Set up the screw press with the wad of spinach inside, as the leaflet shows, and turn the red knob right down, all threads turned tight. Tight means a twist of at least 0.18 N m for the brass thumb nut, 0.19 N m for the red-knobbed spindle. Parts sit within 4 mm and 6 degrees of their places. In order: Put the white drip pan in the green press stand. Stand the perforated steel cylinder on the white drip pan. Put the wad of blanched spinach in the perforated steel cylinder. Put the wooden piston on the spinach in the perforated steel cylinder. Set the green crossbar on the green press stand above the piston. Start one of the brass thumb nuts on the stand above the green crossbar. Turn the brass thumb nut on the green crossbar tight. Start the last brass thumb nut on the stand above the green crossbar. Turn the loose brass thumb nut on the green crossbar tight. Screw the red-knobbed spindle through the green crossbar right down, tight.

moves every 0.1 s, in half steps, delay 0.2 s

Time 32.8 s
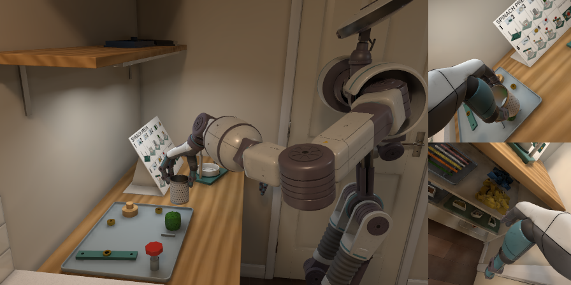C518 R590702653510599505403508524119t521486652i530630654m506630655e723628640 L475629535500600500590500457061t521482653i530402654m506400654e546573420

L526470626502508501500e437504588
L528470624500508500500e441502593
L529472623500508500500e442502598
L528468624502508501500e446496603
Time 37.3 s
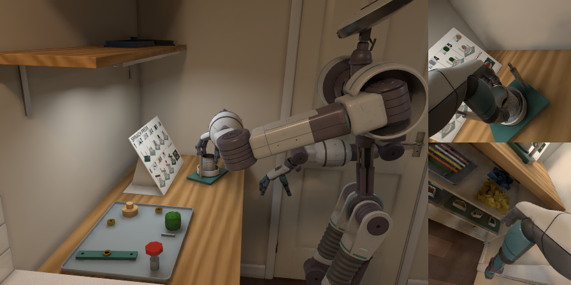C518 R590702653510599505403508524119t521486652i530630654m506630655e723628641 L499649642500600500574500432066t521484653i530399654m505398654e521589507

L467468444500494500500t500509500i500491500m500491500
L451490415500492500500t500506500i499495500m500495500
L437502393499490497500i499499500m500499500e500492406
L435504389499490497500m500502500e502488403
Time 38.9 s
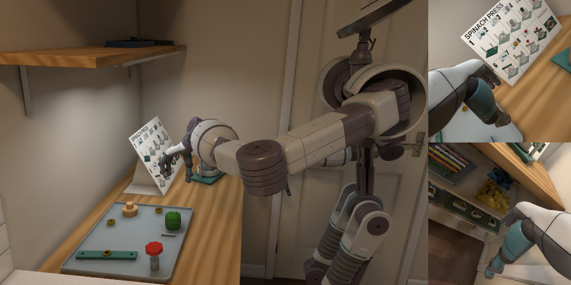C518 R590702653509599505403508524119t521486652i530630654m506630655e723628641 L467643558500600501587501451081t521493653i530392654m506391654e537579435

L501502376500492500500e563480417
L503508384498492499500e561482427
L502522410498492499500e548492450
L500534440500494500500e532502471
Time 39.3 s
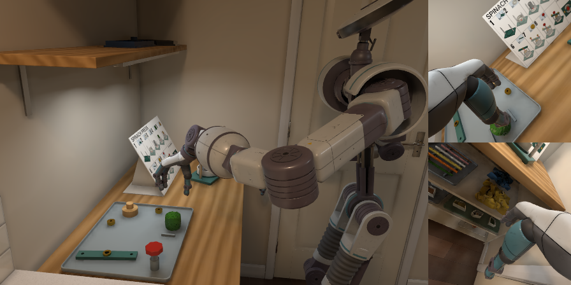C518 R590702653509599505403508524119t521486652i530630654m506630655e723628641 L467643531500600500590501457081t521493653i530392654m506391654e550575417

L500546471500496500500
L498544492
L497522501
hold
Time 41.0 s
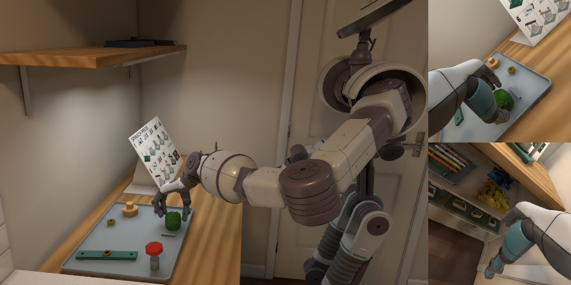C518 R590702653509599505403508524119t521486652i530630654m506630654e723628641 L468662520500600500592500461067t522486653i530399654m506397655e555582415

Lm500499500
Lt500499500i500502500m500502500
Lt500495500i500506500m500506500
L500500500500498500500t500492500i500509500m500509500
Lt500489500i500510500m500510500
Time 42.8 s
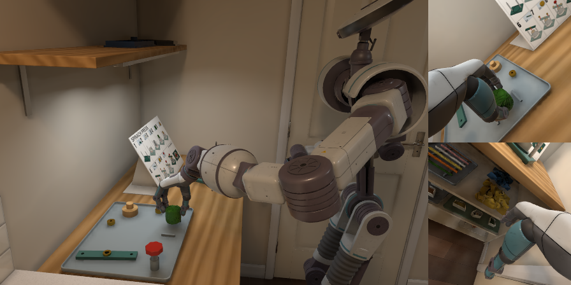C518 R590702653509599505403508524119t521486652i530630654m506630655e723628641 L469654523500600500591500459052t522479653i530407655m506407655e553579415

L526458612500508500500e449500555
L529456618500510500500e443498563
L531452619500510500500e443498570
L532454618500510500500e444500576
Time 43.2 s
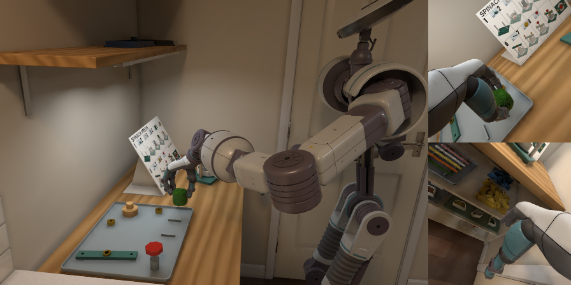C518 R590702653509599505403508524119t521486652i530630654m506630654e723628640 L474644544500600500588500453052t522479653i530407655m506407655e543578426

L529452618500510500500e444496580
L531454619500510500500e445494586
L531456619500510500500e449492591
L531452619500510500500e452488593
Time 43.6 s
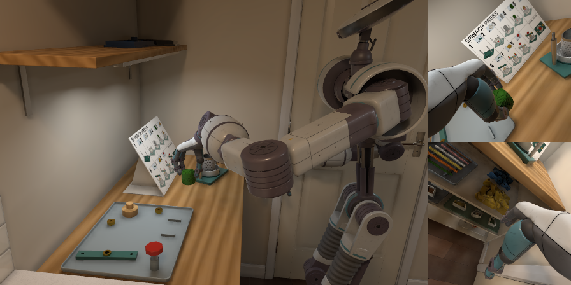C518 R590702653510599505403508524119t521486652i530630654m506630655e723628640 L480635569500600500585500447052t522479653i530407655m506407655e531578443

L530454617500510500500e456488598
L530456617502510501500e459488600
L531454619502510501500e463484603
L531454619500510500500e468480606
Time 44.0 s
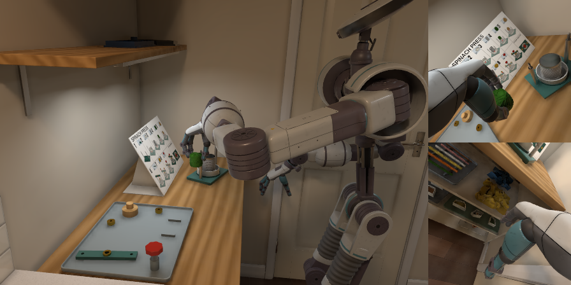C518 R590702653510599505403508524119t521486652i530630654m506630655e723628640 L487625595500600500581500441052t522479653i530407655m506407655e522575464

L529452618500510500500e473478609
L530454617502510501500e480476609
L532458618502510501500e484478610
L530464614502510501500e491480607
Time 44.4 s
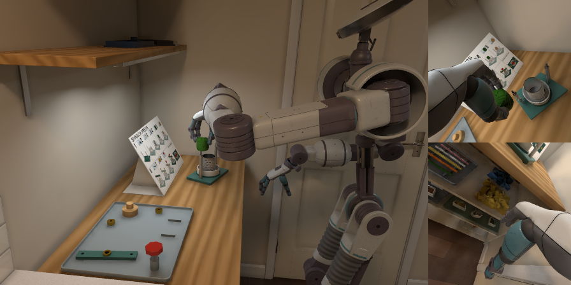C518 R590702653510599505403508524119t521486652i530630654m506630655e723628640 L493616620500600500576500435052t522479653i530407655m506407655e516571487

L525504596500512500500e499502588
L519548573500512500500e508526560
L509578537502510501500e511542527
L501578510502508501500e509542501
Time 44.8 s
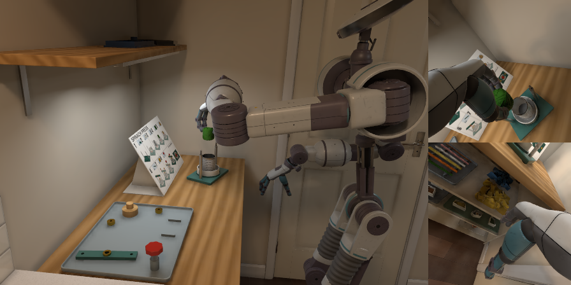C518 R590702653510599505403508524119t521486652i530630654m506630655e723628641 L499616641500600499571499429051t522479653i530407655m506407655e515571506

L499566494503506499500e508538491
L501552496
L498522499502502501500
L502510501
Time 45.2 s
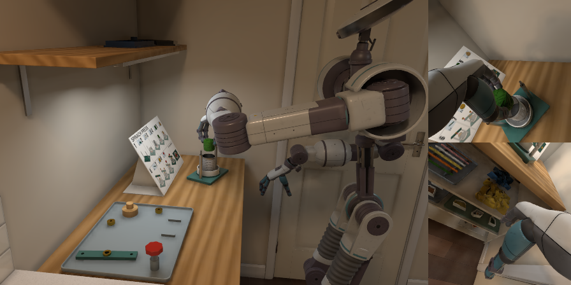C518 R590702653509599505403508524119t521486652i530630654m506630654e723628641 L499630642500600500568500426051t522479653i530407655m506407655e517578506

hold
hold
L498512496
L499522494
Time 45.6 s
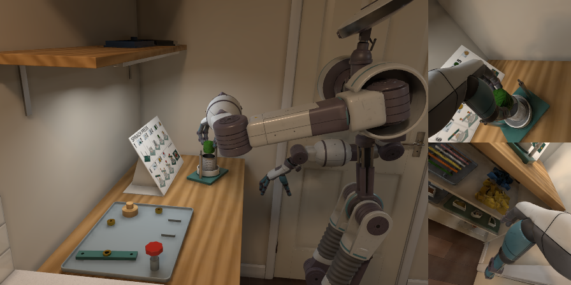C518 R590702653509599505403508524119t521486652i530630654m506630655e723628641 L499631642500600500567500426051t522479653i530407655m506407655e517579506

L501524496t501495499i499504499
L501516498
L500514500
L500516500
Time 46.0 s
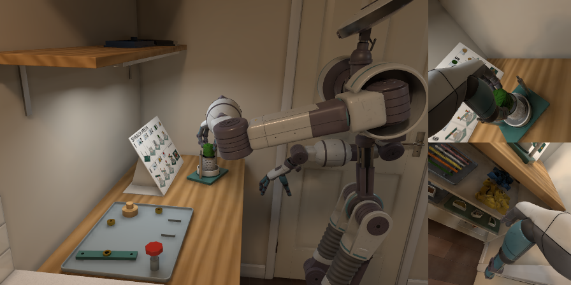C518 R590702653509599505403508524119t521486652i530630654m506630655e723628641 L499635641500600500567500426051t522479653i529408654m506407655e518581505

L500522500
L500526500
L500526500e502508501
L500520500
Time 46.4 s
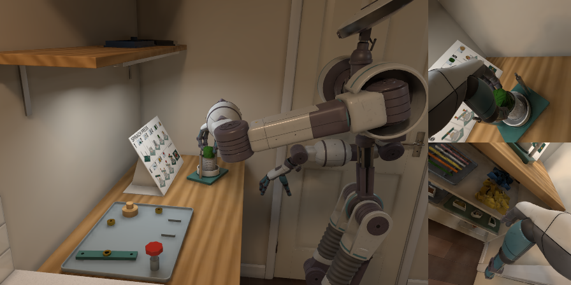C518 R590702653509599505403508524119t521486652i530630654m506630655e723628641 L499640641500600500567500426051t522479653i529408654m506407655e519584505

L500510500
hold
L500500500
hold
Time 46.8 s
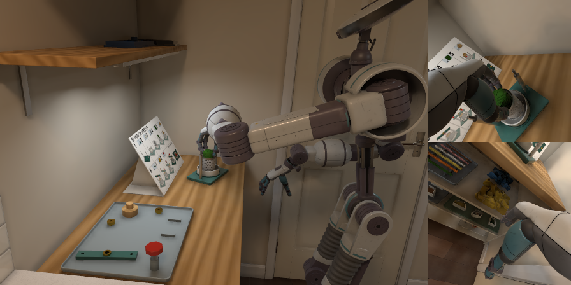C518 R590702653509599505403508524119t521486652i530630654m506630655e723628641 L499643641500600500567500426051t522479653i529408654m506407655e519585505

Lt500496500i500502500
L500500500t500499500i500501500m500501500
L500500500500498500500t500501500i500499500m500499500
hold
L500496500500500500500t500501500i500499500m500499500
L500482500t500501500i500498500m500498500
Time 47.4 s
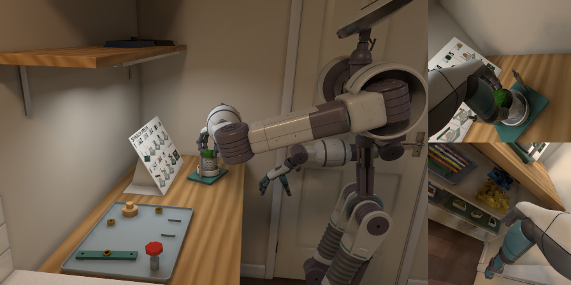C518 R590702653509599505403508524119t521486652i530630654m506630655e723628641 L499643641500600500568500426054t522480653i529407654m506406655e519585506

L500468500t500504500i500494500m500494500
L500450500500498500500t500505500i500493500m500493500
L499438494500496500500
L490436472500494500500e489462476
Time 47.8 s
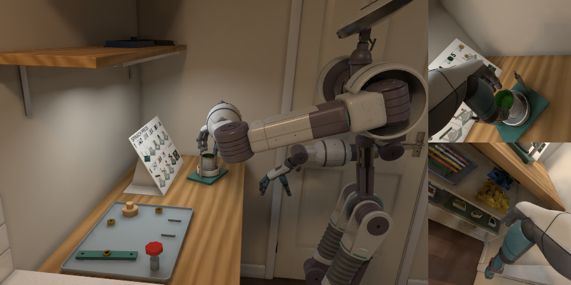C518 R590702653509599505403508524119t521486652i530630654m506630655e723628641 L499638641500600500568500426060t522483653i529403654m506402655e518582505

L477450441498492499500e490466450
L462478412500492500500e496484420
L456506393500492500500e502500403
L452518384500492500500e510506396
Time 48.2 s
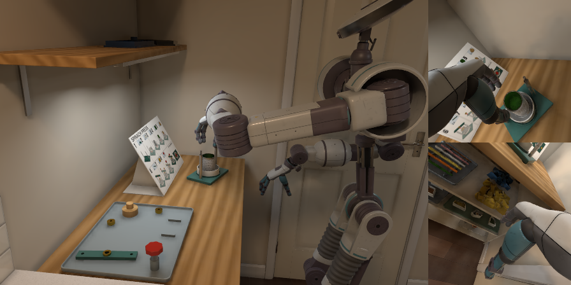C518 R590702653509599505403508524119t521486652i530630654m506630655e723628641 L496626633500600500571500430066t522485653i529399654m506398655e517576496

L452518384498492499500e516504397
L453518387498492499500e520502398
L453518387498492499500e524500403
L447518388500492500500e525500409
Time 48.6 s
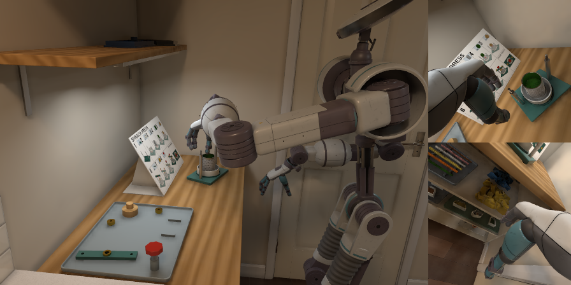C518 R590702653509599505403508524119t521486652i530630654m506630655e723628641 L486630609500600500575500434066t522485653i529399654m506398655e520577474

L438518391500490500500e527498417
L429522397500490500500e525498430
L422518404500492500500e522494442
L415518412498492499500e517494456
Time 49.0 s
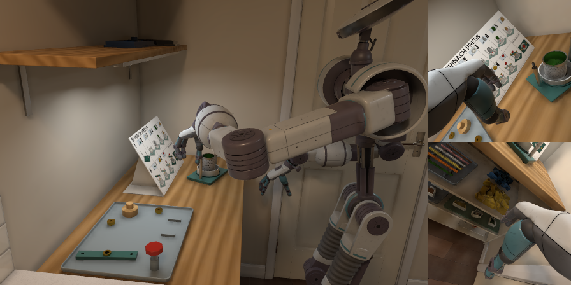C518 R590702653509599505403508524119t521486652i530630654m506630655e723628641 L474634586500600500579500439066t522485653i529399654m506398655e525577456

L409518417500492500500e512496467
L404516424500492500500e509494479
L401520424500490500500e505496489
L399516428499490502500
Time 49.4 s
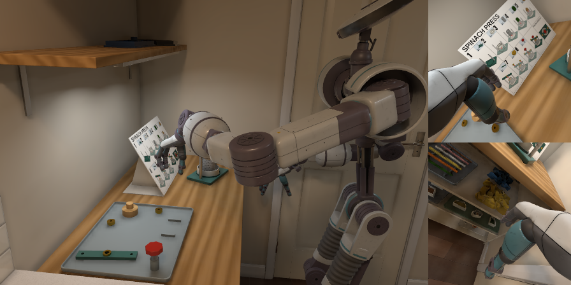C518 R590702653509599505403508524119t521486652i530630654m506630655e723628641 L456638567500600500583500444066t522485653i529399654m506398655e528576448

L402520427499492502500
L407518431500492500500
L414518435502492501500
L436530452501492503500
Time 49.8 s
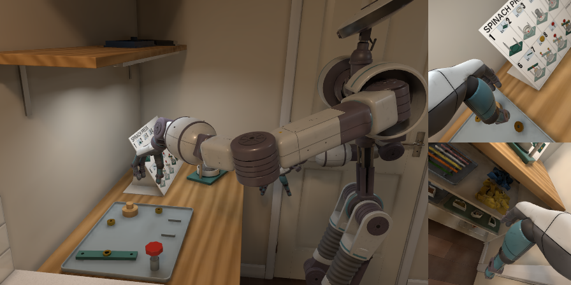C518 R590702653509599505403508524119t521486652i530630654m506630655e723628641 L435642552501600500586499449066t522485653i529399654m506398655e528576449

L460544471e497512512
L482548488499496502500
L495540497
L501524503
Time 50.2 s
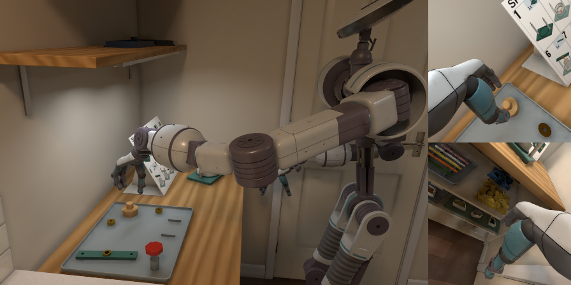C518 R590702653510599505403508524119t521486652i530630654m506630655e723628641 L422649542501600500588499453066t522485653i529399654m506398655e527579451

hold
hold
hold
L501506498t500497500i500502500m500502499
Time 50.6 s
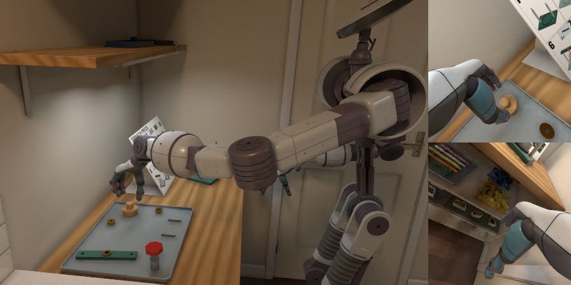C518 R590702653509599505403508524119t521486652i530630654m506630655e723628641 L422653543500600500589500454066t522485653i529399654m506398655e528580452

L501514498t500493500i500505500m500506499
L501524498t499490500i500508500m500509500
L500530500t499489500i501510500m500510500
L500532500t500498500i500502500m500500501
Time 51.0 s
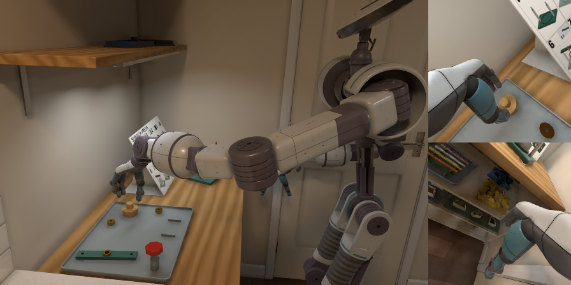C518 R590702653509599505403508524119t521486652i530630654m506630655e723628641 L422655542500600500589500454058t522481653i529403654m506403654e528582452

L500532500t501489498i500508499m500503499
L500526500t500501500i500502500m500503500
L500516500t500499500i500503500m500505500
L500508500t500498500i500502500m500501500
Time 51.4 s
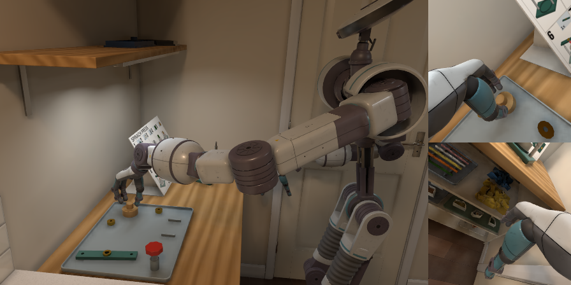C518 R590702653509599505403508524119t521486652i530630654m506630655e723628641 L422662542500600500589500454040t522471652i530412654m506409654e528585454

Lt501484497i500510498m500504499
Lt500500501i500500501m500501500
Lt500498500i500502500m500503500
Lt499508502i500495501m500499501
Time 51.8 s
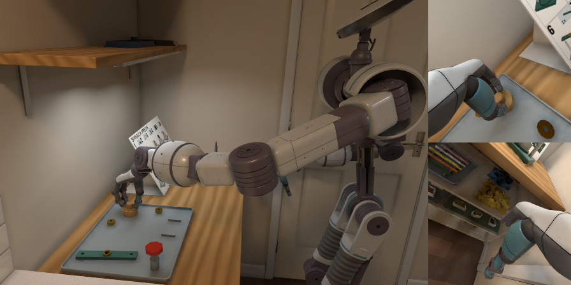C518 R590702653509599505403508524119t521486652i530630654m506630655e723628641 L422663542500600500589500454028t522464651i530418653m506413654e529585454

Lt500502501i500501500m500501500
Lt500498500i500504500m500504500
Lt500492500i500509500m500507500
Lt500495500i500504500m500510500
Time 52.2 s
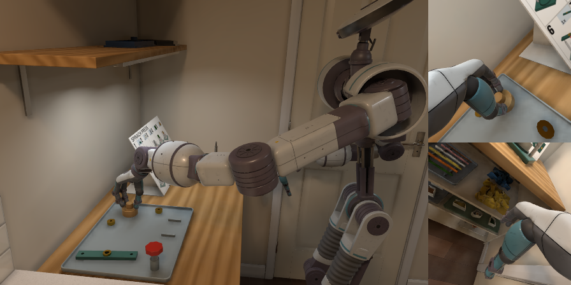C518 R590702653509599505403508524119t521486652i530630654m506630655e723628641 L422663542500600500589500454032t521468653i530417654m506415654e529585454

Lt500497500i500499500m500505500
Lt500502500m500505500
Lt501490497i500508498m500502498
Lt502481495i500514497m500504498
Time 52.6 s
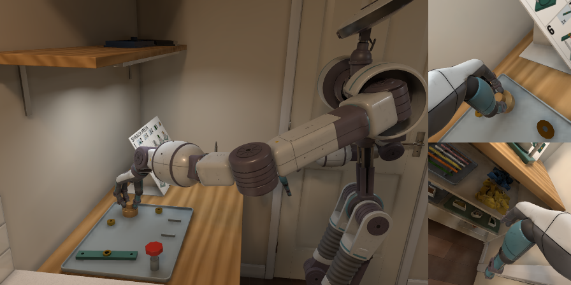C518 R590702653509599505403508524119t521486652i530630654m506630655e723628641 L422663542500600500589500454023t521464653i530419654m506422655e529585454

L500496500t501485496i500510498m500503498
L500484500t501483495i499510497m500505498
L500468500t501481494i499512496m501506498e496478492
L500448500500502500500t502480493i499514495m501507497
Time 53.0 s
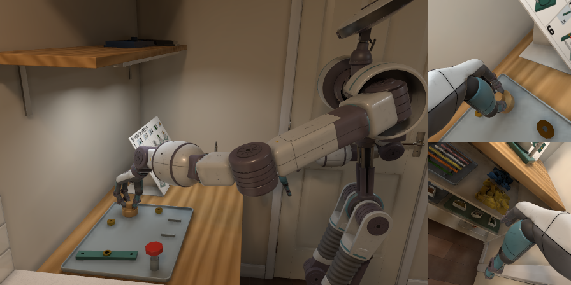C518 R590702653509599505403508524119t521486652i530630654m506630655e723628641 L422662542500600500589500454018t522461652i530423654m505422654e528585454

L500430500500504500500t502478493i500515495
L502414501500504500500t502475491i500517494m500509496
L504400505500504500500t503472490i499519493m501510496
L516392523500506500500t503471489e492448490
